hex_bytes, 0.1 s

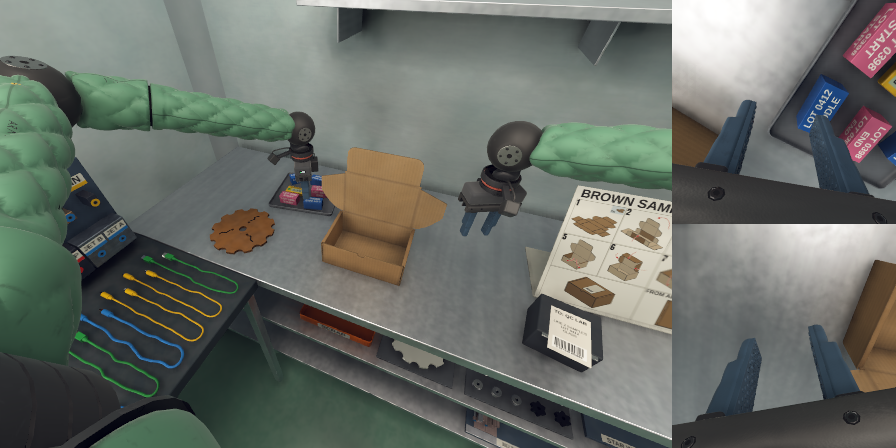R 321 453 461, 0 100 0, -100 0 -5, 40. L -98 542 734, 1 100 1, -8 -1 100, 45. Base. Camera 658, 0 69 73, 100 0 0

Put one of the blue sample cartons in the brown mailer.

800800800800800800A397B48C580F80E8168C797D800800800
